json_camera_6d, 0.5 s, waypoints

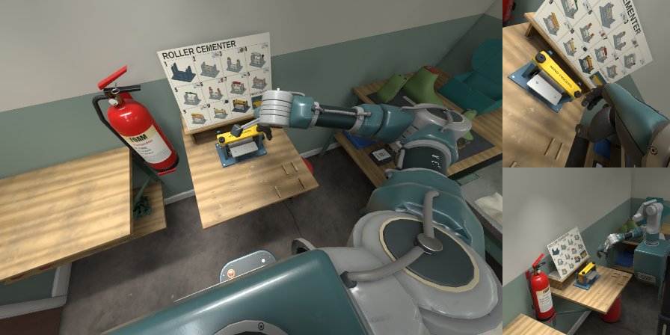R 53 -128 598, 25 40 88, -35 -81 47, 38, tips 15 20 124, 24 73 125, 6 74 125, -10 40 66, -21 39 60. Base. Head -19 59. Camera 689, 0 -51 -86
{"arm": {"position": [0.053, -0.128, 0.598], "rotation": [-0.905, 0.422, 0.058, -0.348, -0.811, 0.470], "gripper": 0.038, "thumb": [0.015, 0.020, 0.124], "index": [0.024, 0.073, 0.125], "middle": [0.006, 0.074, 0.125], "ring": [-0.010, 0.040, 0.066], "little": [-0.021, 0.039, 0.060]}, "base": [0.000, 0.000, 0.000], "head": [-0.328, 1.033]}

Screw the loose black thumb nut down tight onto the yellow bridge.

{"done": true}
